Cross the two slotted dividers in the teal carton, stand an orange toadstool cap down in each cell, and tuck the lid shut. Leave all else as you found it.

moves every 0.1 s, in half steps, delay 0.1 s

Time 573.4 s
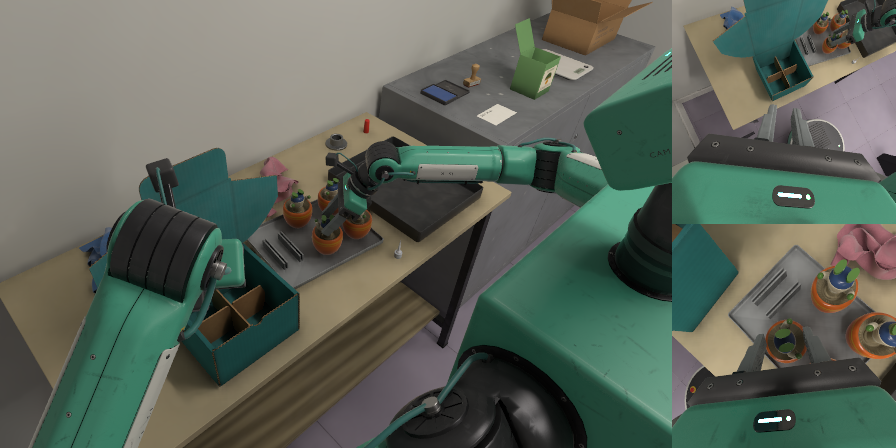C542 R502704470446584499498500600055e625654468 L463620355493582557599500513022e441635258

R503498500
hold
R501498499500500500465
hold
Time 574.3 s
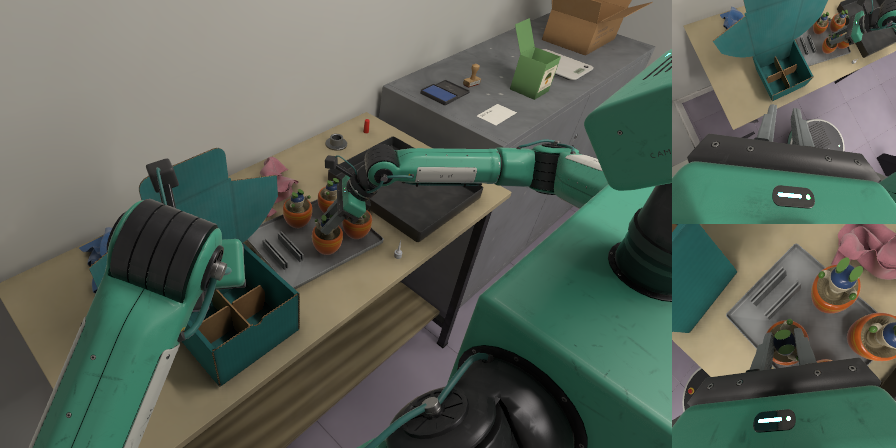C542 R502704470445584499498500600030e625654468 L463620355493582557599500513022e441635258

R503454497
R494434489500504500500
R483426477500510500500
R463434457500520500500
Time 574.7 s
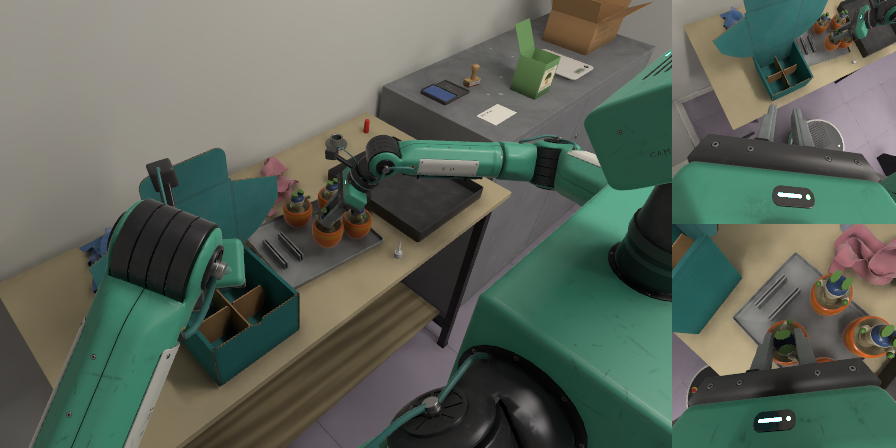C542 R501694469445584500500500600030e623650470 L464620355493582557599500513022e441635258

R447446438500530500500
R440452428500534500500
R440452428500534500500
R440452428500534500500
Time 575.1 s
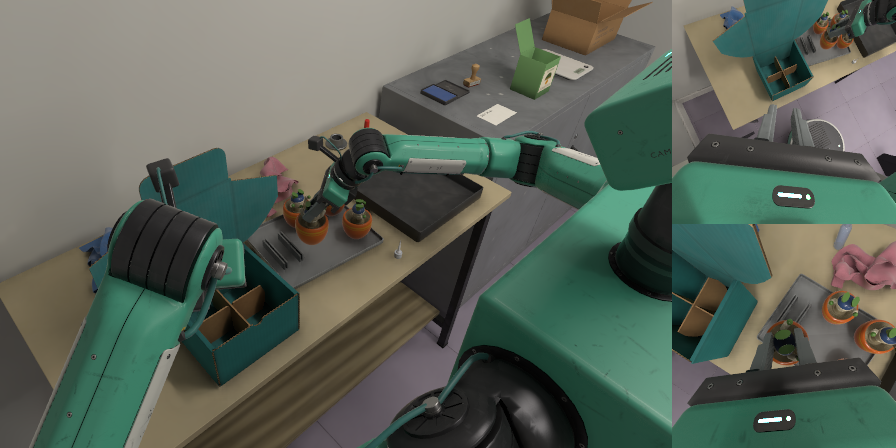C542 R489683455447584512522500598030e606650468 L463620355493582557599500513022e441635258

R440452428500536500500
R441454429500536500500
R444458429500536500500
R447466435501536501500
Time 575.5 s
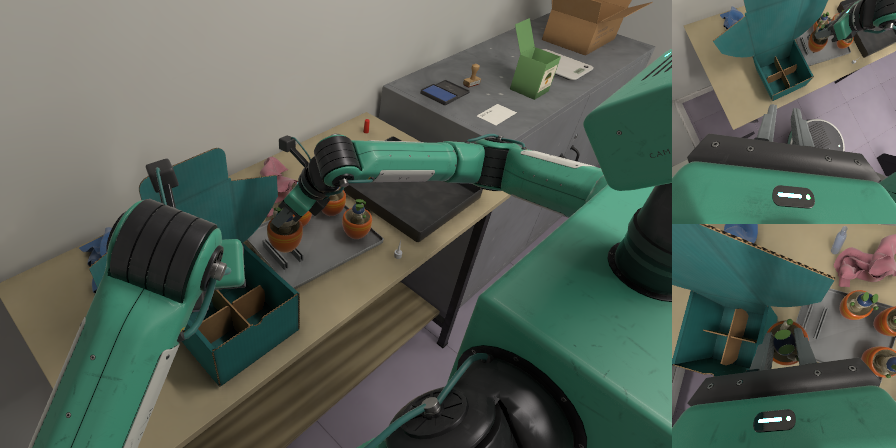C542 R475673440452584526547500588030e582648460 L463620355493582557599500513022e441635258

R449476435501536501500
R445494430500534500500e406478442
R445508430499528501500e411458447
R466508455499518501500e446464469
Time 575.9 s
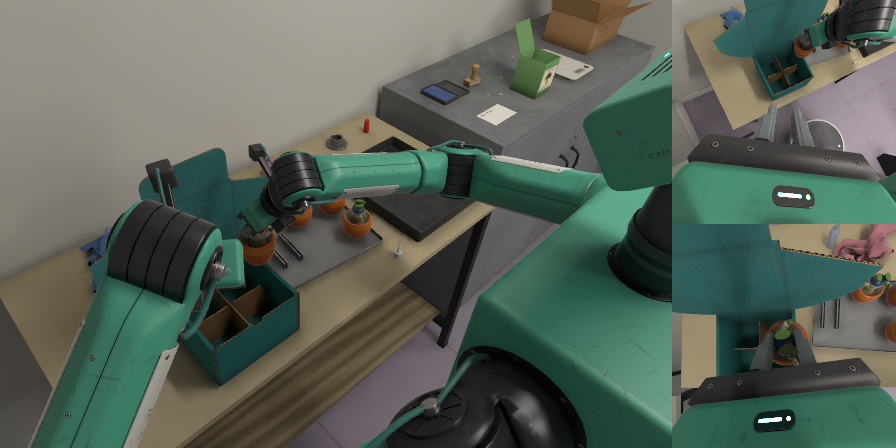C542 R463670425461584537568500573030e561643449 L463620355492582557599500513022e441635258

R493502484500506500500
hold
hold
hold
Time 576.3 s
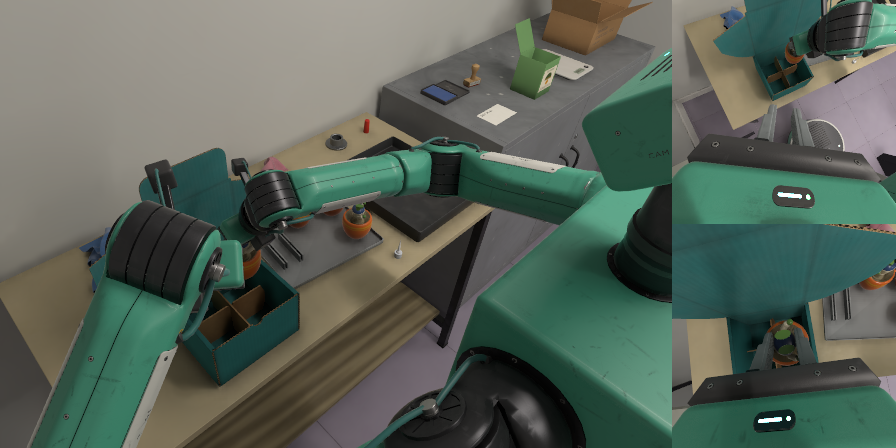C542 R460671422462584540572500569030e559641447 L464620355492582557599500513022e441635258

hold
R487510516
R476524535
R476536538
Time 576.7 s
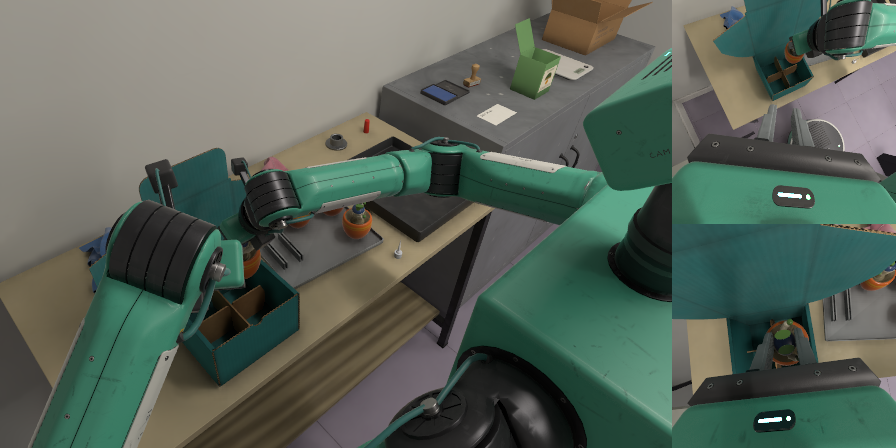C542 R457673424463584540572499569030e559641447 L463620354493582557599500513022e441635258

R483544528
R493552513
R500558503
R503560500
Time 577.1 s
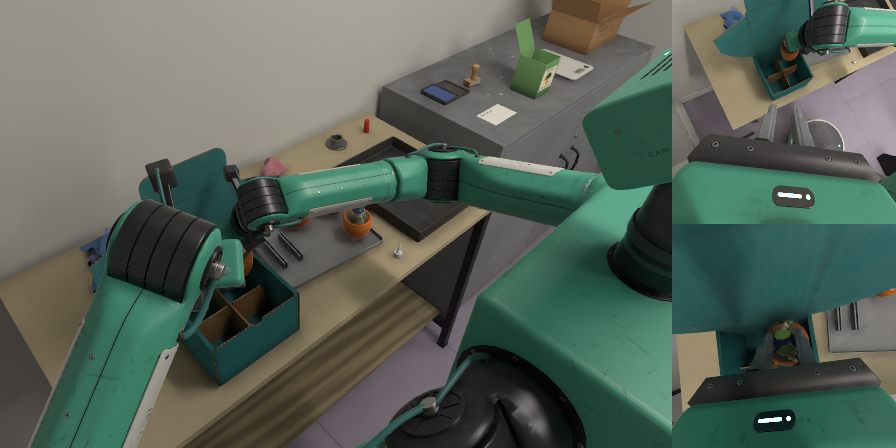C542 R454684429463584539572500569030e560646446 L463620355493582557599500513022e441635258

R503560500
R503560500
R504558501
R503544500
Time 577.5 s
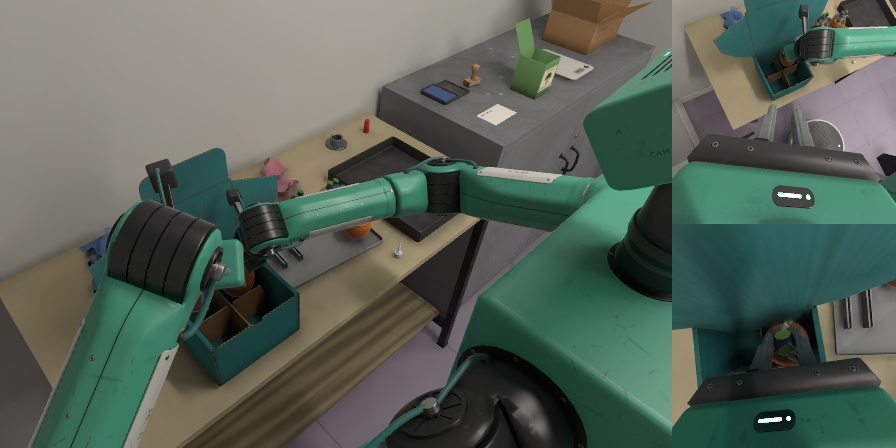C542 R454697429462584539572500569030e561652443 L463620355493582557599500513022e441635258

R503530500
R504522499
R504518499
R503508500
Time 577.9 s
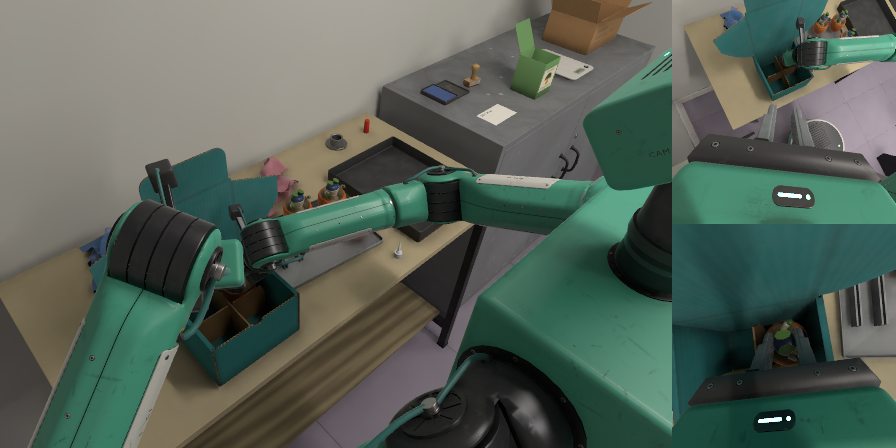C542 R454704429462584539572500569030e561654442 L463620355493582557599500513022e441635258

R503506500499500501510
R501506501499500501509
hold
R501498501500500500500
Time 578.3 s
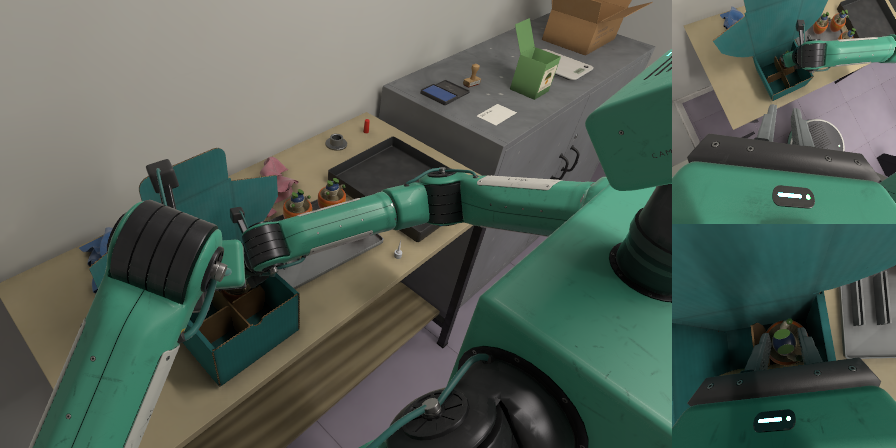C542 R454706429462584539572500570039e562655442 L463621355493582557599500513022e441635258

hold
hold
hold
R503498500
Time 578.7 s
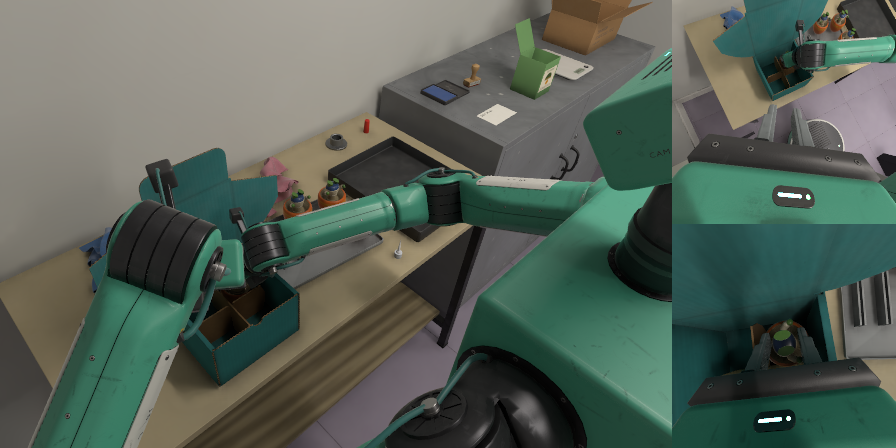C542 R454706429462584539572500570039e562655442 L463620355493582557599500513022e441635258

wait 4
R504496501
hold
hold
hold
R503494500
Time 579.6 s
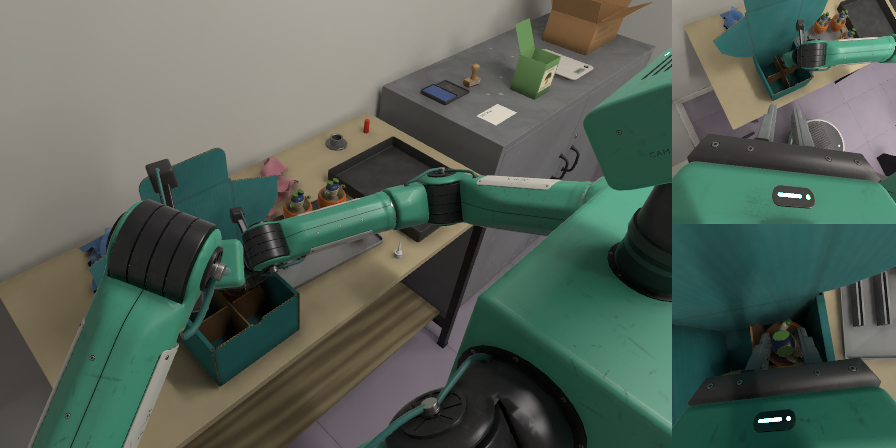C542 R454705429462584539572500570039e562655442 L463620355493582557599500513022e441635258

R504486499
R507478496
R511470492
R510458490
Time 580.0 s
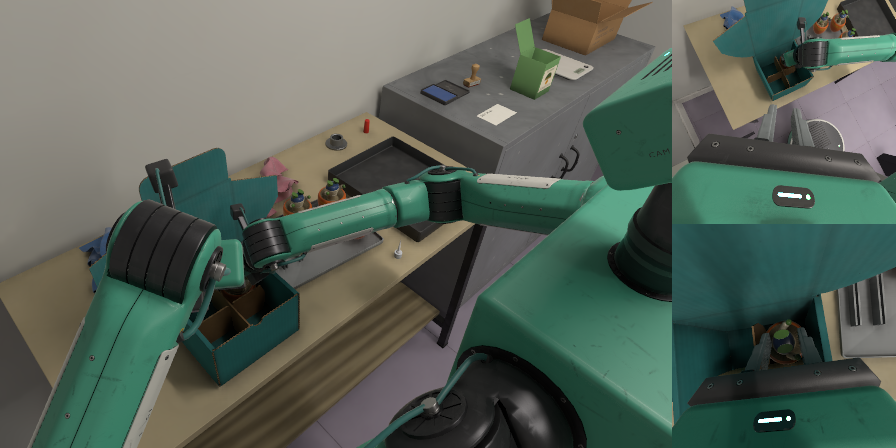C542 R455701428462584539572500570039e562653444 L463620355493582557599500513022e441635258

R513448493
R524444504500506500500
R539448523500516500503
R561466541500524500500
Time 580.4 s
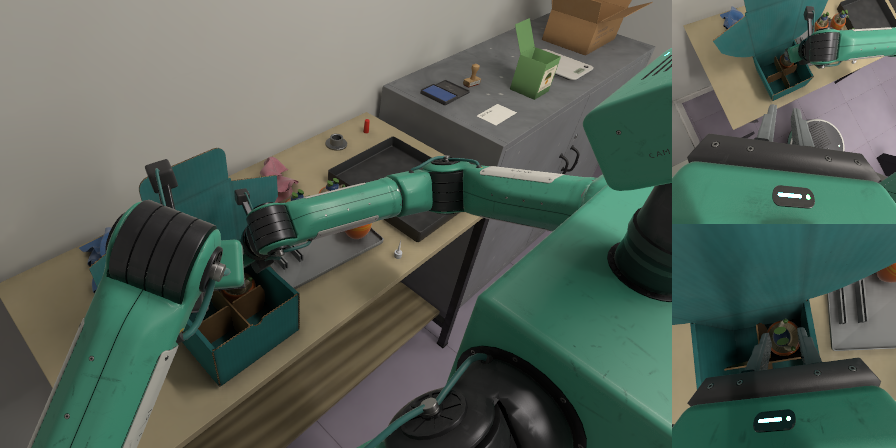C542 R460690430464584541576500565042e564649447 L463620355493582557599500513022e441635258

R575484553500530500500e541494536
R582492560500534500500e542478543
R583492561499536499505e542466545
R583492558499536499500e542464543
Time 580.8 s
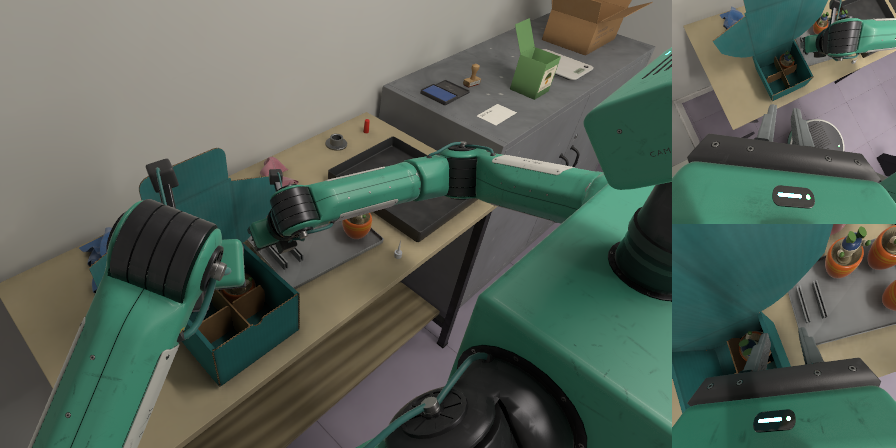C542 R477688442475584549589501545047e574645457 L463620355493582557599500513022e441635258

R582492557500536500500e544468538
R579492557500536500500e544466536
R578494556499534499504e539466531
R575494556499532499500e542470528
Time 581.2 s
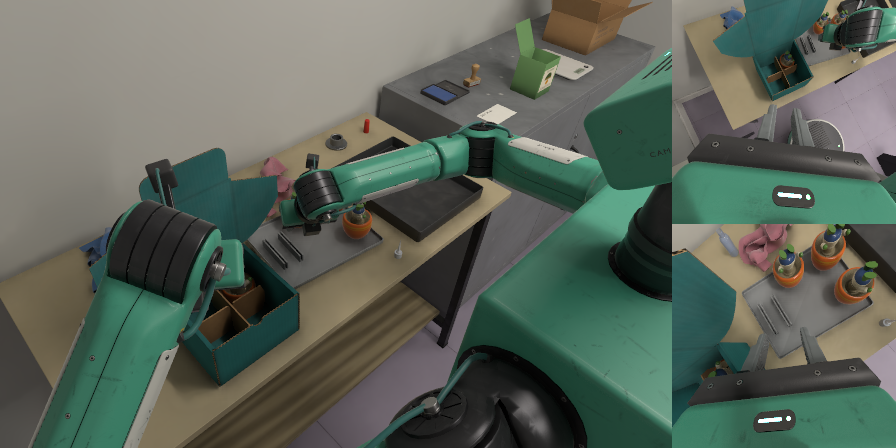C542 R493686454488584553598501520051e584638465 L463620355493582557599500513022e441635257

R572492558500530500500e545466528
R573492563500524500500e554468529
R576490568500518500500
R576490571499516499500
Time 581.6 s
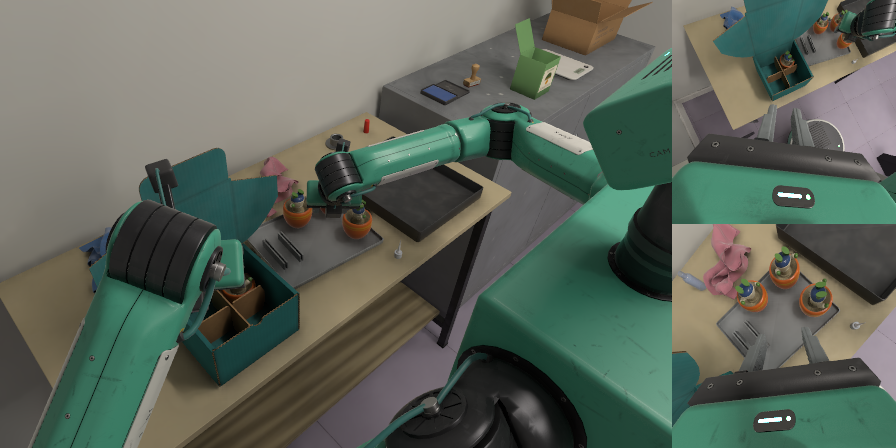C542 R509685468498584555600501502051e597632472 L463620355493582557599500513022e441635257

R570492571499516499503
R556508562501512499500
R539522548501508499500
R521518527500506500500
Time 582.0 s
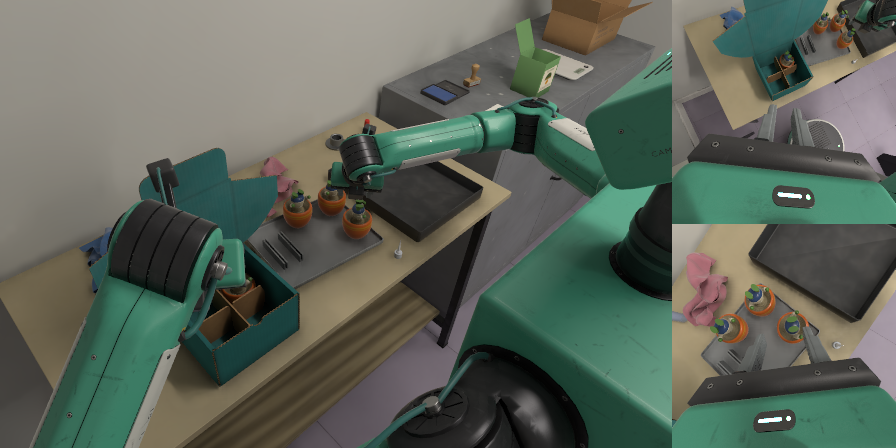C542 R521687482504584554600500493054e609632474 L464620355493582557599500513022e441635257

hold
hold
hold
hold
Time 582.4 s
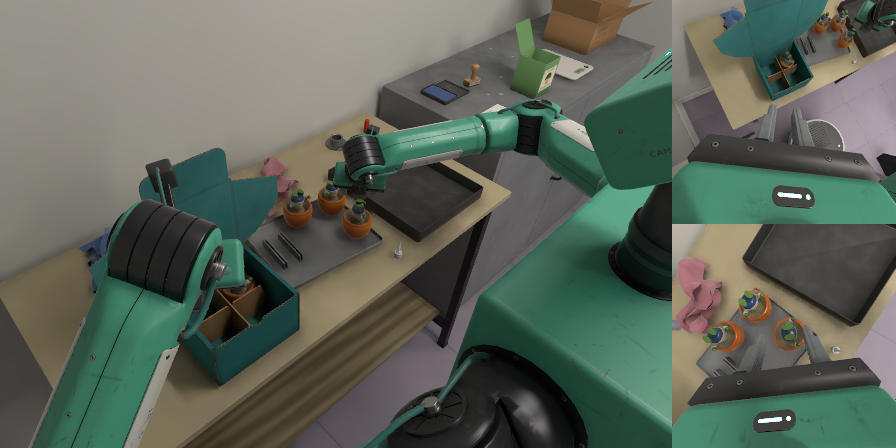C542 R522688483504584554600500491054e610632474 L463620355493582557599500513022e441635257

R503498500
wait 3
R507522504500496500500
R511546511500492500500
R511558517
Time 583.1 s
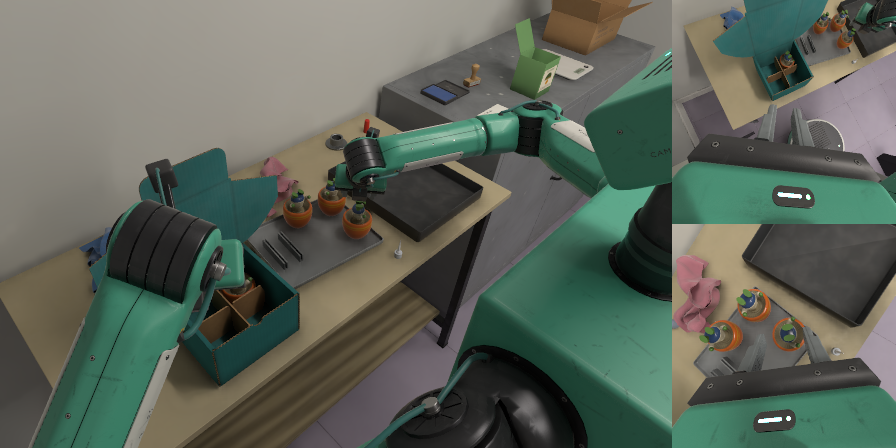C542 R523693484503584554600500494054e612634474 L463620355493582557599500513022e441635257

R507556516
R503548511
R501536507501498501500
R501520504
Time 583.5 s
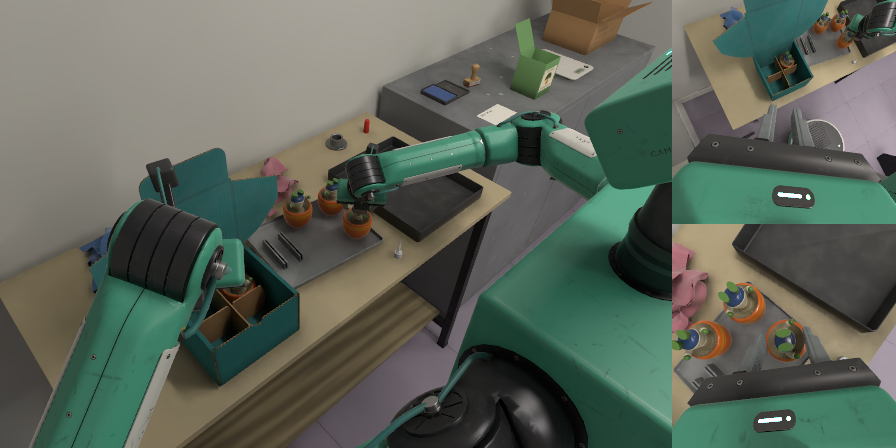C542 R523703487502584554600500495054e612639473 L463620355493582557599500513022e441635257

R503506500500500500500
hold
hold
R503498500500500500466
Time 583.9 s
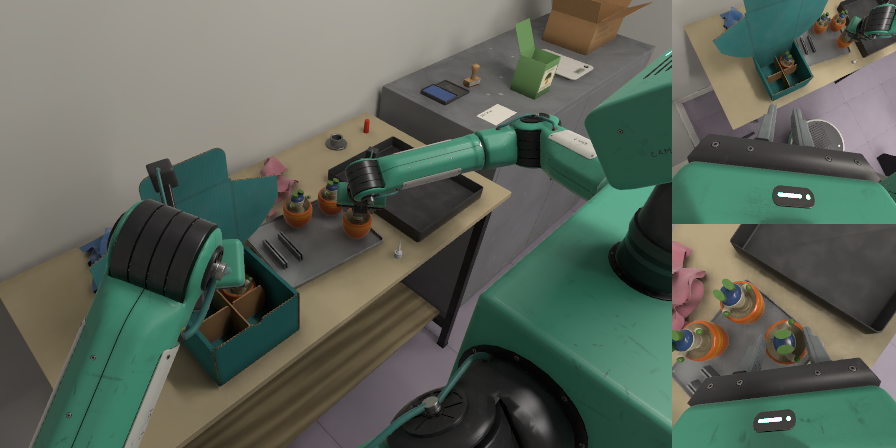C542 R523704487502584554600500495054e612640473 L463620355493582557599500513022e441635257

hold
hold
hold
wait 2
R501480499e499484504
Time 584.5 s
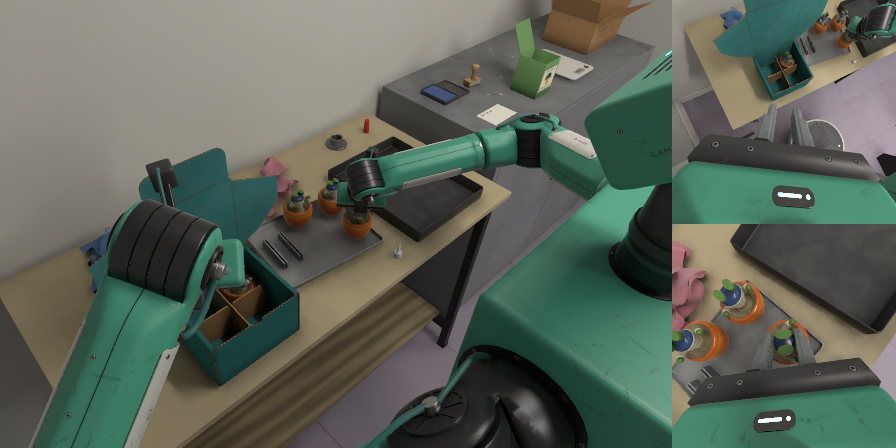C542 R523704487502584554600500496030e612640473 L463620355493582557599500513022e441635257

R501458499
R496440493500498500500
R486432483500494500500
R465440462500484500500
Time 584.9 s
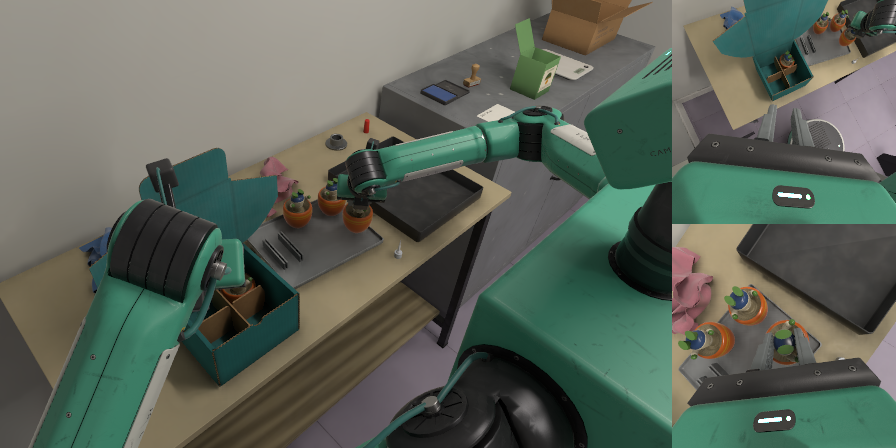C542 R522695486502584554600500497030e612634474 L463620355493582557599500513022e441635257

R444454440500474500500
R432462429500470500500
R431466428500470500500
R434466428501470501500e439486487
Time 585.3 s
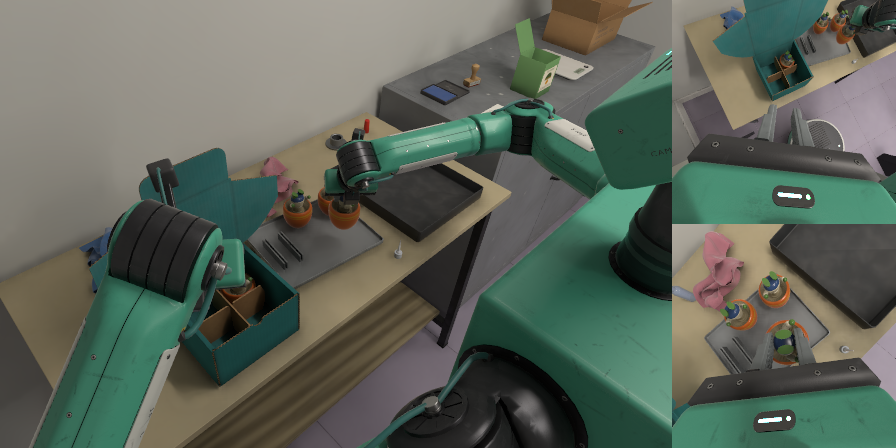C542 R510685473492584554599500516030e601631473 L463620355493582557599500513022e441635257

R435464429501470501500e442480487
R435464429500470500500e442482484
R434466430499472501500e442488481
R434466428499472501500e438486477
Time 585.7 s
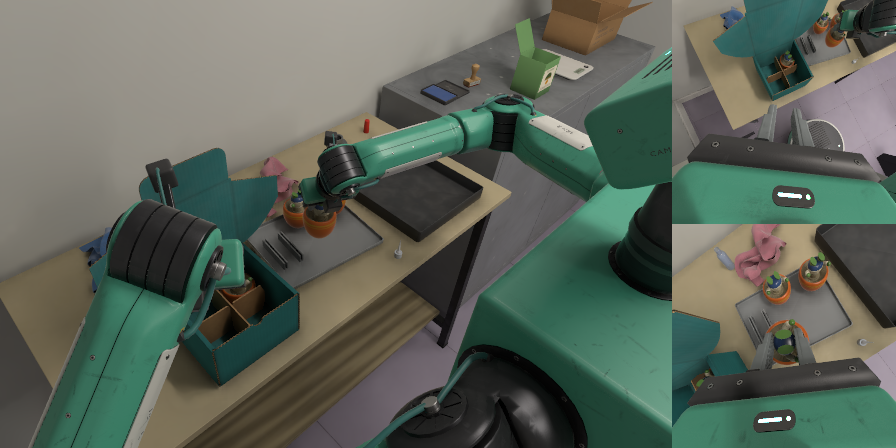C542 R494678458480584551593500538030e588627469 L463620355493582557599500513022e441634257

R434466428500470500500
R434466428500470500500
R435470426499470501500
R434472428500470503500
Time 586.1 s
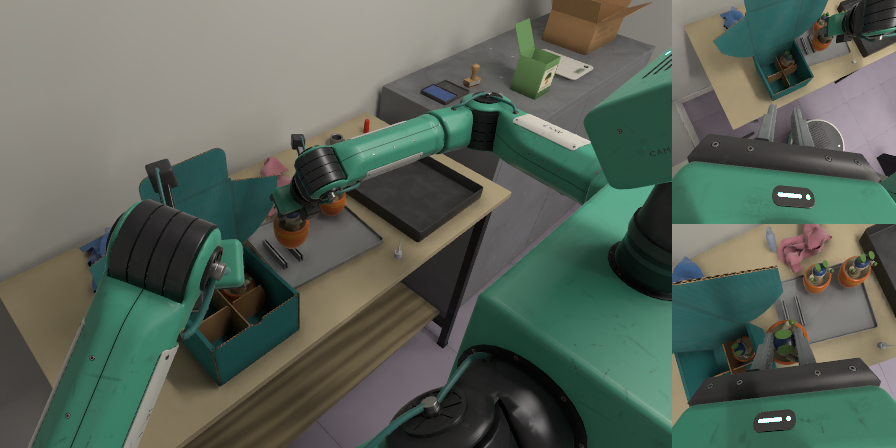C542 R479671442469584545582500557030e575624464 L463620355493582557599500513022e441634257

R431478428501468501500
R430486426500468500500
R430494423499470501500
R430500423499470501500
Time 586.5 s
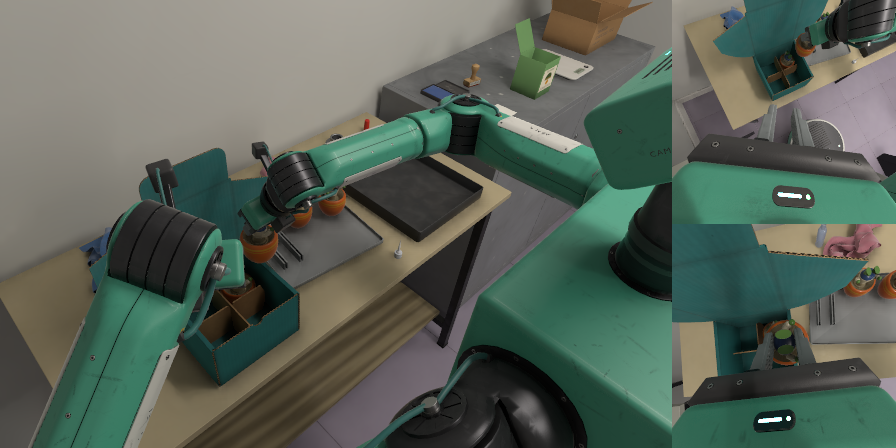C542 R463668426460584536567500575030e562623455 L463620355493582557599500513022e441634257

R431504425500470500500
R431510428501470501500e446500449
R435514432500472503500
R462508459499482501500
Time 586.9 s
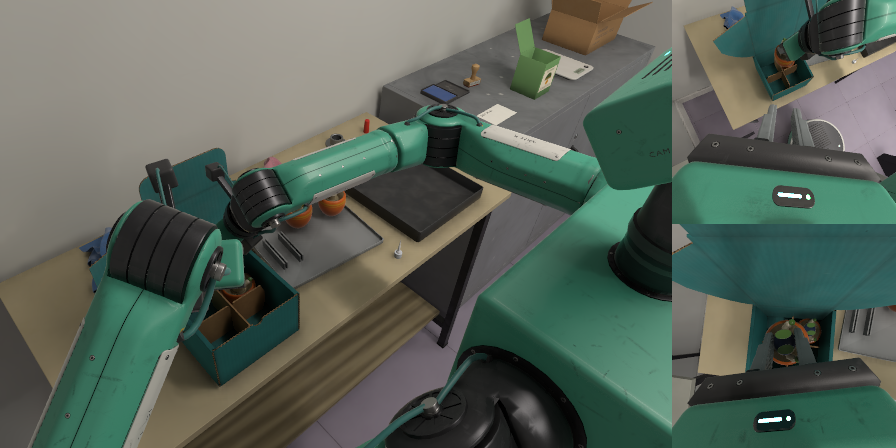C542 R447670409453584527548499588030e551623444 L463620355493582557599500513022e441635258

hold
R504498501
hold
R500500500
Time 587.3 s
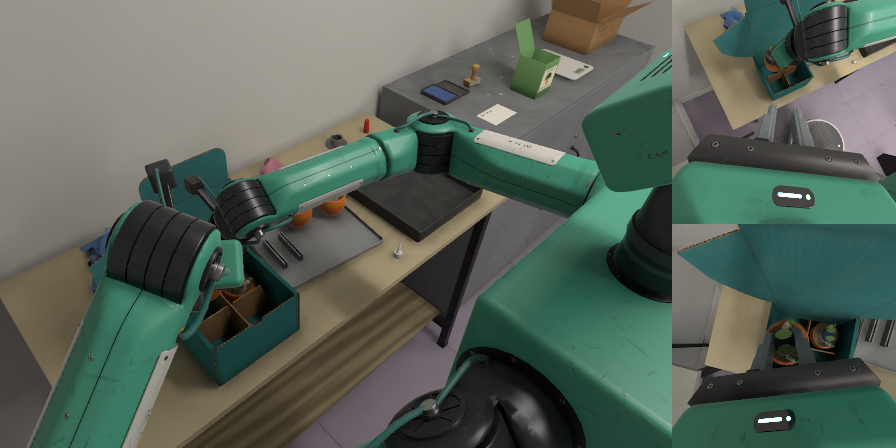C542 R444671406451584524543500590030e550623443 L463620355493582557599500513022e441635258

R483512508
R466524520500498500500
R463534522
R470542518501498501500
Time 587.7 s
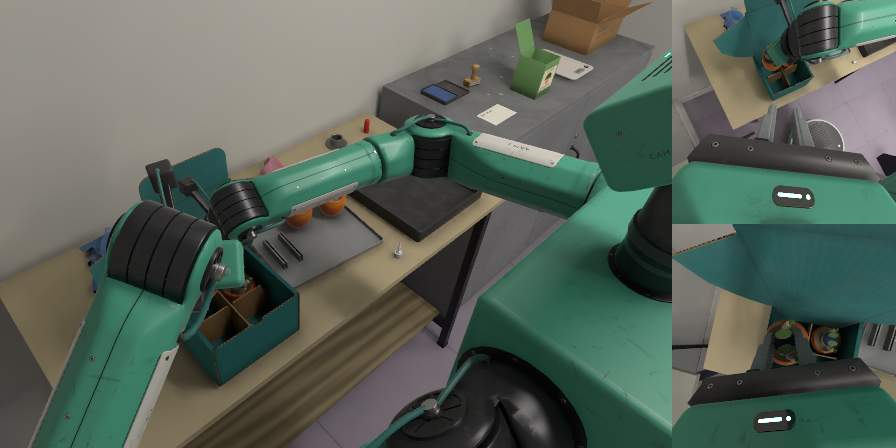C542 R438675409451584523543500590030e547626440 L463620355493582557599500513022e441635258

R486550508501498501500
R499558501
R503562500
R504562501
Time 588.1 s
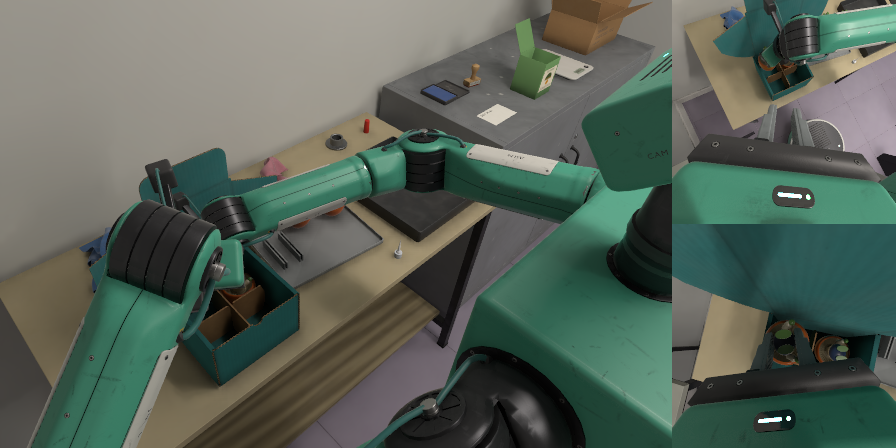C542 R435687410451584523542500591030e547633437 L463620355493582557599500513022e441635258

R503560500
R503560500
R503546500
R503530500
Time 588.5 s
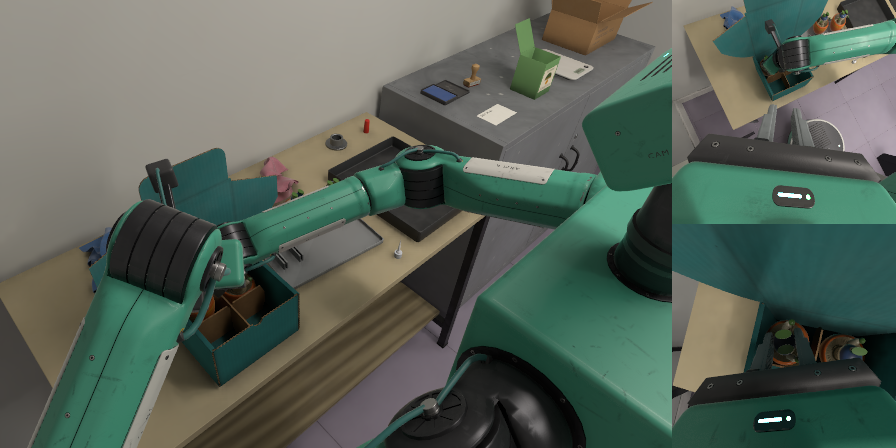C542 R435701410451584523542500591030e547639434 L463620355493582557599500513022e441635258

R506522500
R504518499
R503508500
R503508500500500500510
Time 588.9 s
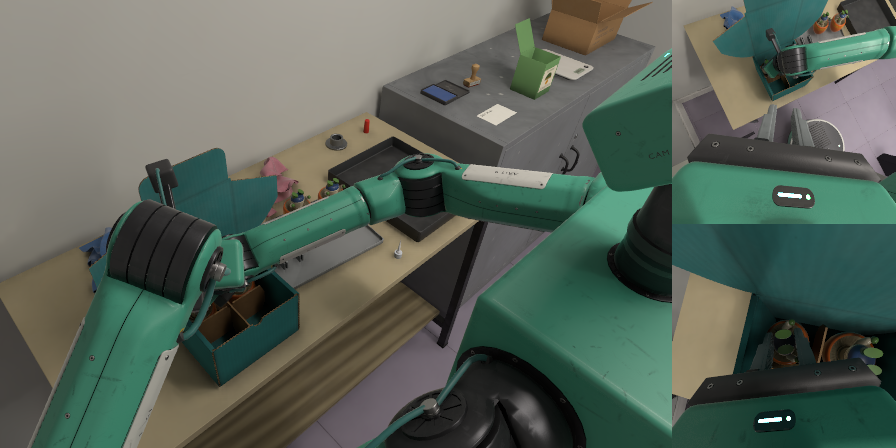C542 R435705410450584523542500591030e547641434 L464620355492582557599500513022e441635258

R503508500499500499509
hold
hold
hold
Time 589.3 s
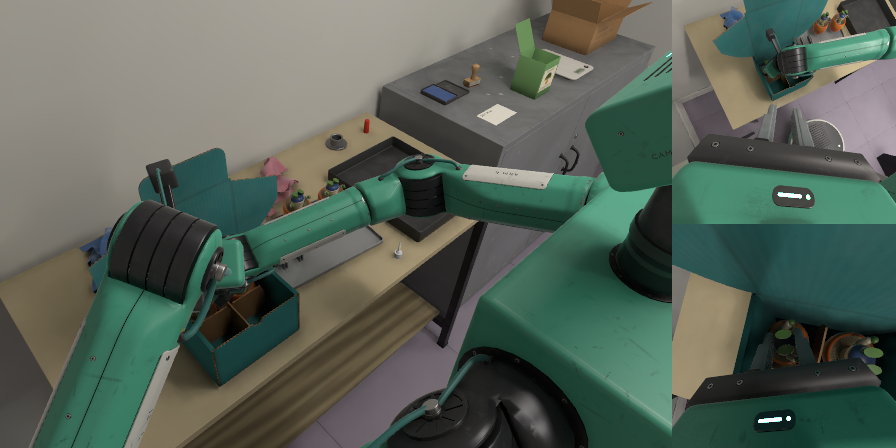C542 R435705410451584523542500591037e547642434 L463620355493582557599500513022e441635258

hold
hold
hold
R503496500
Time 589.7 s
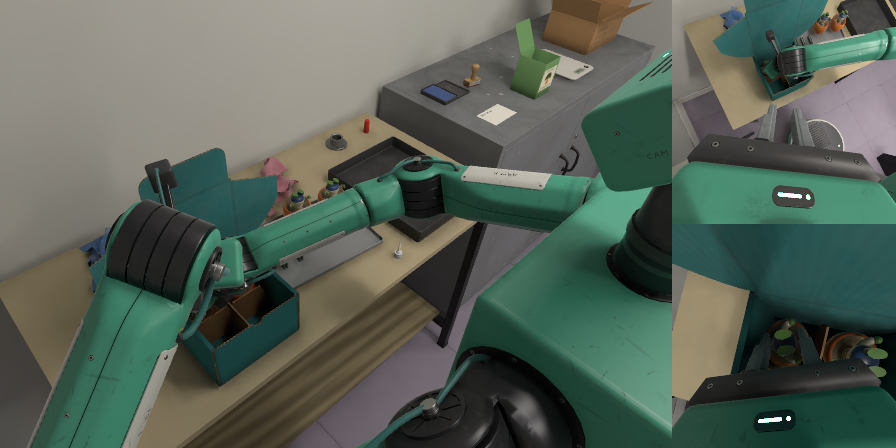C542 R435706410451584523542500591039e547642434 L463620355493582557599500513022e441635258

hold
hold
R503492500
R504484499
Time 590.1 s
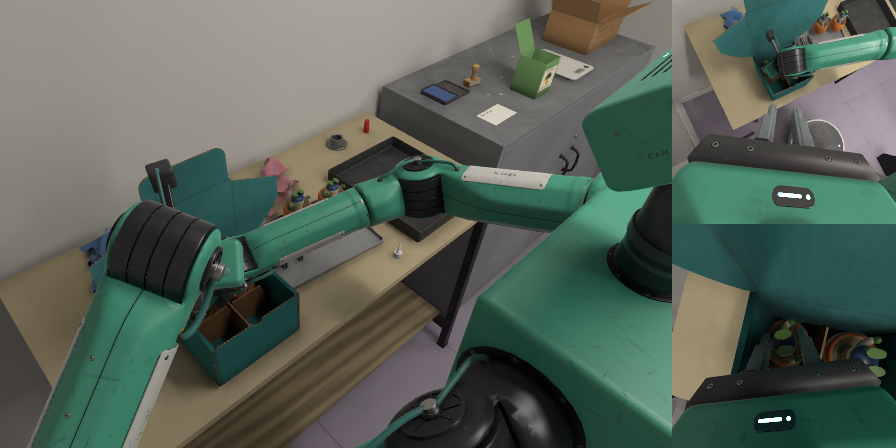C542 R435705410451584523542500591039e547641434 L463620355493582557599500513022e441635258

R508474497
R514464494
R516448496
R517438500500498500500
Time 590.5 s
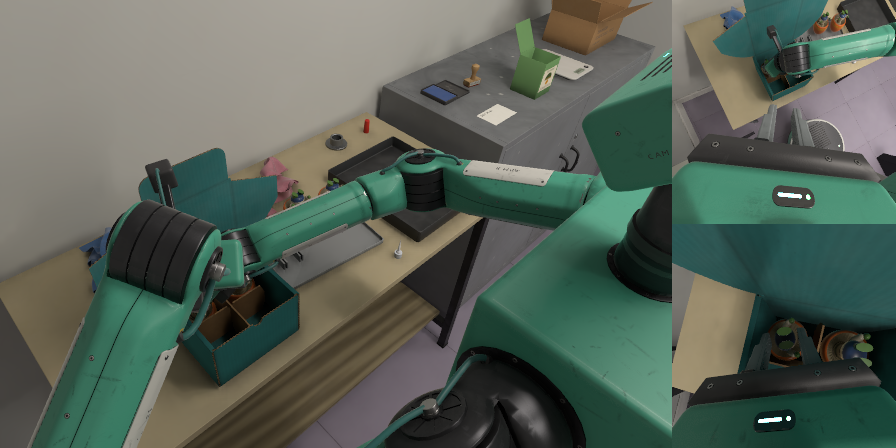C542 R437698410451584523542500591039e548638437 L463620355493582557599500513022e441635258

R531436520500492500500
R549440544500484503503
R566452561500478503500
R575462570500474500500e583474581
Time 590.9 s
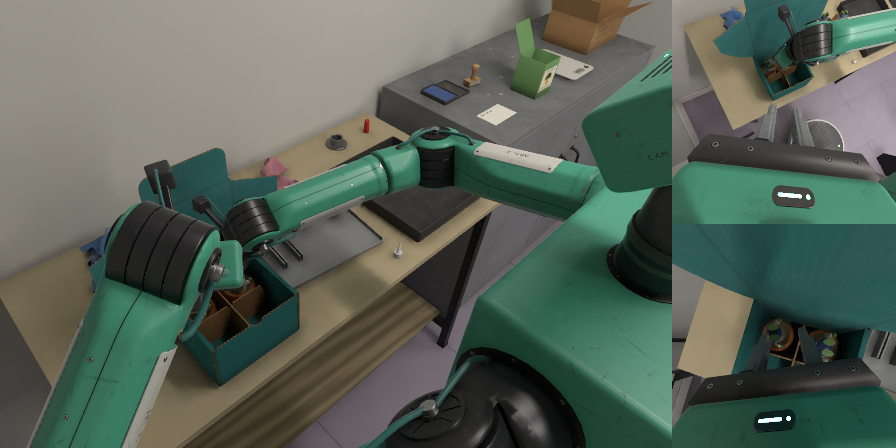C542 R446686417448583518532500595042e559632450 L463620355493582557599500513022e441635258

R575464572500472500500e589474575
R573466571500472500503e592478567
R576466571500472500500e592482558
R575466572500472500500e593482551
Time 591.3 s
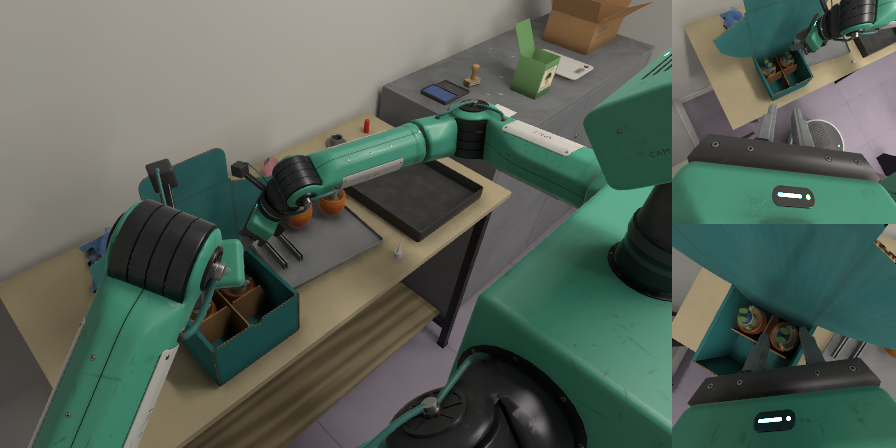C542 R462678433445583507512500599045e579626465 L463620355493582557599500513022e441635257

R573470574499472501500e590484543
R570476580499472501503e589486536
R565484585500472500500
R558492589500470500500
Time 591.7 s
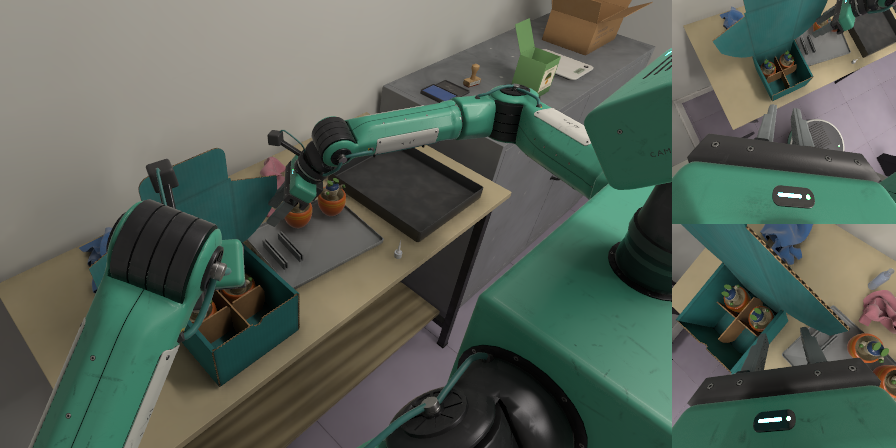C542 R477673450444583495491500600048e599623473 L463620355493582557599500513022e441635257

R546504592499470501500
R538514598500472503504
R528524599501472501500
R521528598501472501500
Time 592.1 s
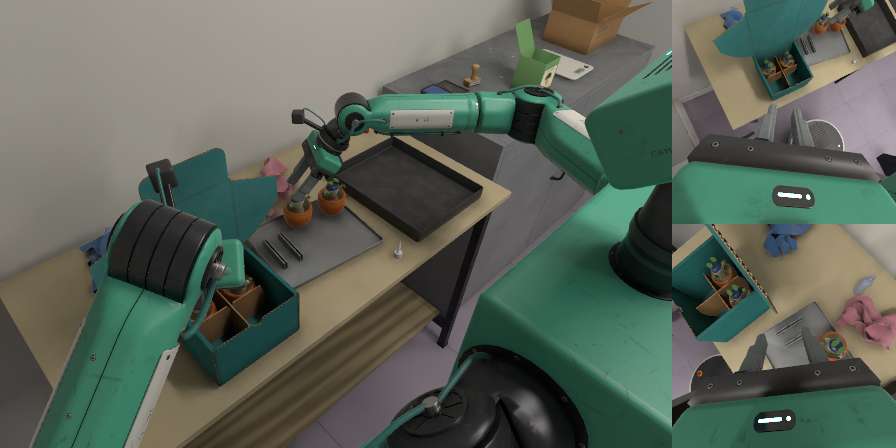C542 R485676471446582482469500595052e608627475 L463620355493582557599500513022e441635257

R518532598500472500500
R517534593501474501500
R510542575501478501500
R504546552501484501503
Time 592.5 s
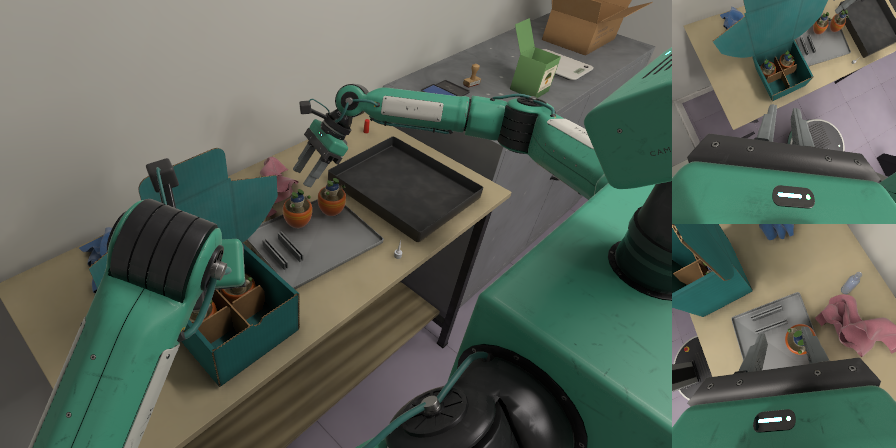C542 R488685491450582472452500588052e603632473 L463620355493582557599500513022e441634257

R501532524
hold
hold
hold
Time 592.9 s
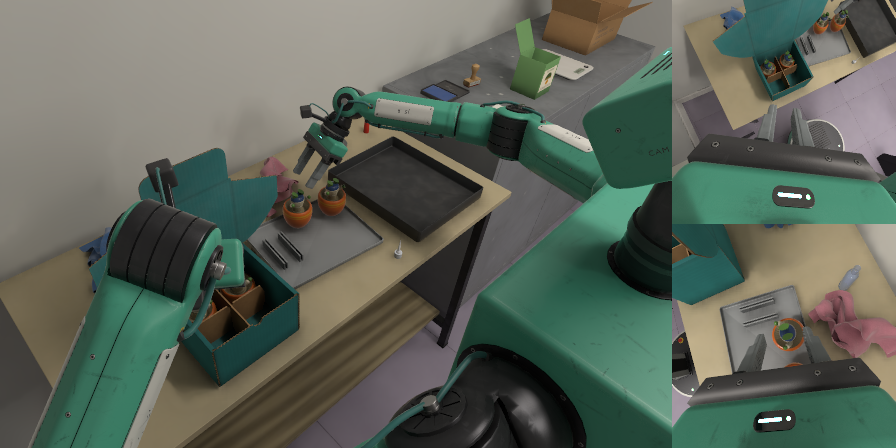C542 R488689494451582471449500586055e600634472 L463620355493582557599500513022e441634257

hold
hold
hold
R501498499
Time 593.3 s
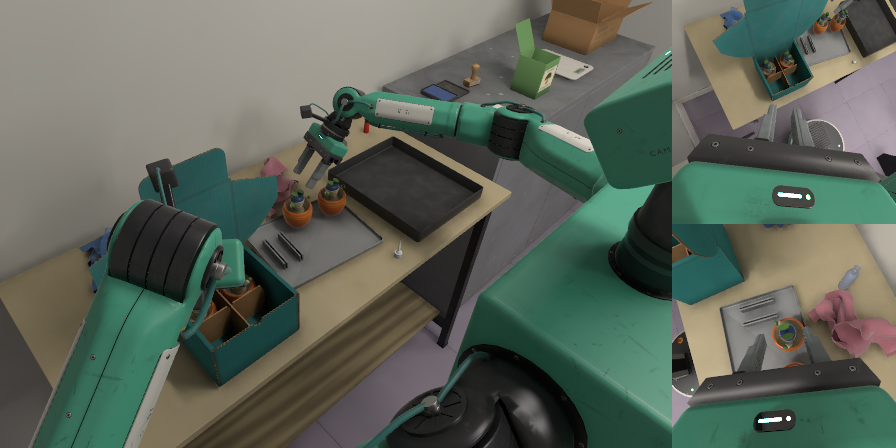C542 R488689495451582471449500586055e600634472 L463620355493582557599500513022e441634257

R500496500
hold
R501498499
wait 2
R493520496500498500500
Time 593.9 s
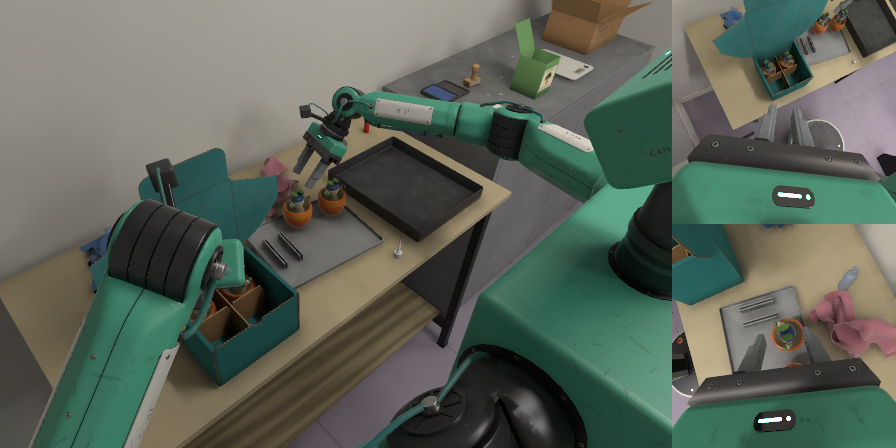C542 R487689495451582471449500586055e600634472 L463620355493582557599500513022e441634257

R484544493500496500500
R484556490
R489554491
R493544493500500500500
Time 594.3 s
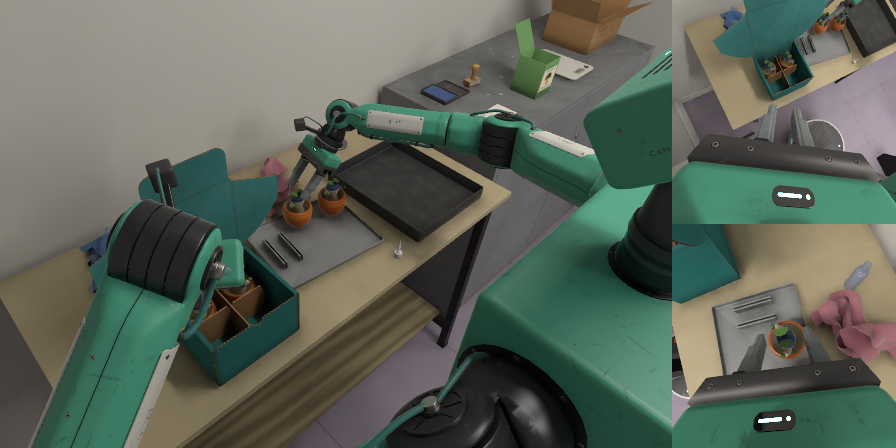C542 R484700493451582470447500585055e594640468 L463620355493582557599500513022e441634257

R494534494
R497516497
R501504499
hold
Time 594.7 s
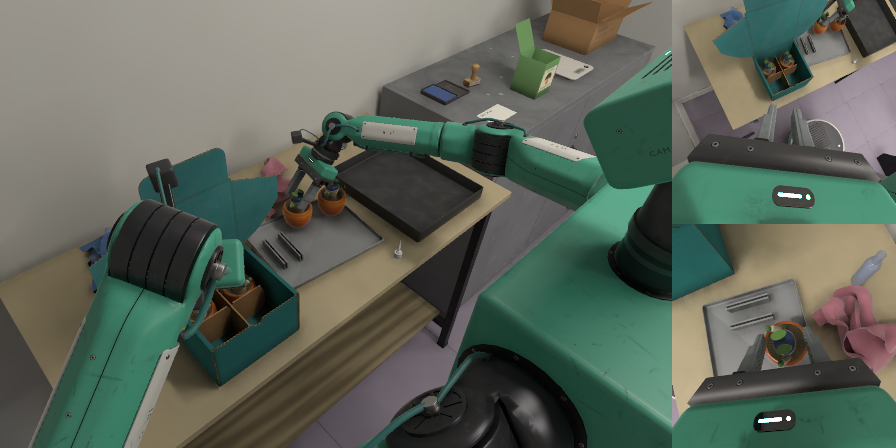C542 R483705492451582470447500585055e592642467 L463620355493582557599500513022e441634257

R504498499500500500465
hold
hold
hold
hold
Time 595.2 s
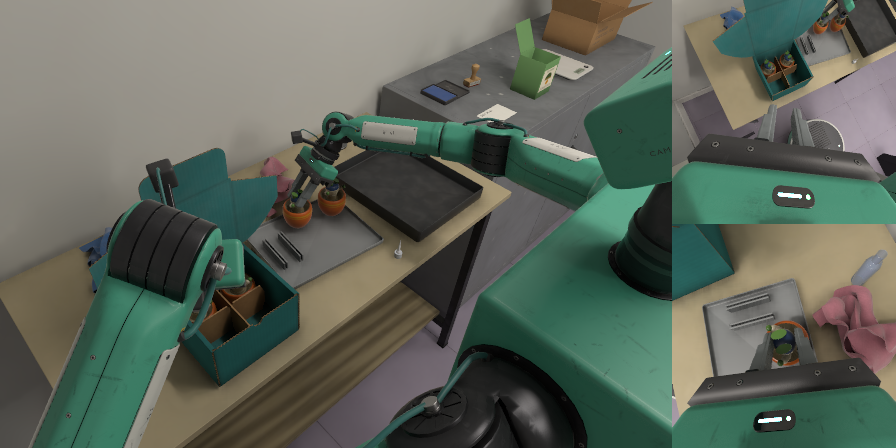C542 R483705492451582470447500585031e592642467 L463620355493582557599500513022e441634257

hold
R501478499
R503456497
R504436487
R506426472500498500500
